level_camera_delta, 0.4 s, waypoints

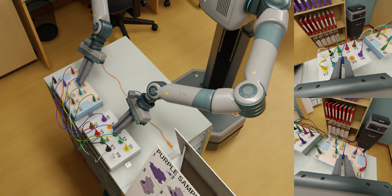R -310 1157 881, -44 71 -55, -78 0 62, 10. L -127 1158 625, -66 71 -26, -37 0 93, 11. Base. Camera 1241, 0 83 56, 100 0 0

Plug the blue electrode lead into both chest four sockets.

R500509500500500500490 L500509500500500500490
